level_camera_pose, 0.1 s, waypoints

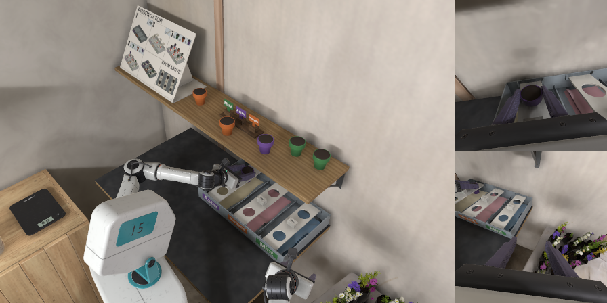R 223 1095 656, 38 71 60, 85 0 -53, 77. L 80 1196 1216, 66 42 62, 69 0 -73, 57. Base. Camera 2153, 0 66 75, 100 1 0
R556774414538571560585500447077 L520799554566542562569500427057 B500500500

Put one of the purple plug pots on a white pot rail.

L520799554566543562569500427076
